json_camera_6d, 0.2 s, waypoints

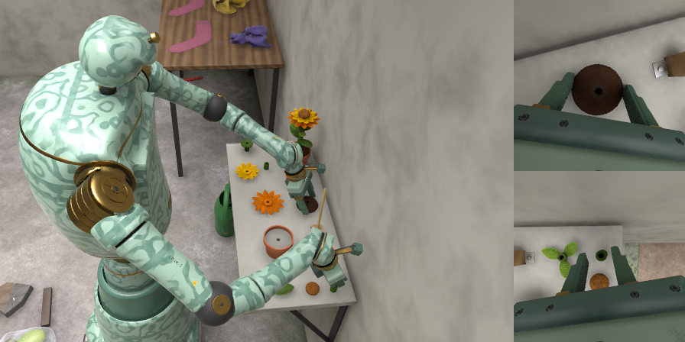R 223 294 1205, 37 54 76, 32 69 -65, 36. L 176 108 1473, 37 76 54, -36 65 -67, 74. Base. Camera 1131, 5 -70 -71
{"right": {"position": [0.223, 0.294, 1.205], "rotation": [0.871, -0.484, -0.080, 0.323, 0.688, -0.650], "gripper": 0.036}, "left": {"position": [0.176, 0.108, 1.473], "rotation": [0.857, -0.048, -0.513, -0.362, 0.652, -0.666], "gripper": 0.074}, "base": [0.000, 0.000, 0.000]}

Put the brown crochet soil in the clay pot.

{"right": {"position": [0.223, 0.294, 1.205], "rotation": [0.871, -0.484, -0.080, 0.323, 0.688, -0.650], "gripper": 0.036}, "left": {"position": [0.177, 0.097, 1.459], "rotation": [0.857, -0.049, -0.513, -0.362, 0.652, -0.666], "gripper": 0.068}, "base": [0.000, 0.000, 0.000]}
